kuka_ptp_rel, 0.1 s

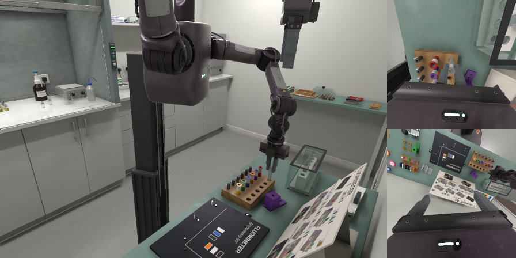R joints -5 146 32 109 -84 59 132, 391 -267 587, 0 0 -100, 0 100 0, 110. L joints 82 22 -119 92 -58 -9 44, 425 89 95, 0 0 -100, 90 -43 0, 15. Torso joints 930. Base. Camera 348 -857 639, -26 89 -38, 96 29 2

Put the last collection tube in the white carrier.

R: PTP_REL {A1 0.05, A2 -0.04, A3 0.02, A4 0.07, A5 -0.01, A6 -0.01, A7 0.04}
L: PTP_REL {A1 0.47, A2 0.37, A3 0.28, A4 0.77, A5 -0.49, A6 0.06, A7 0.32}
L: GRIP(10.7)
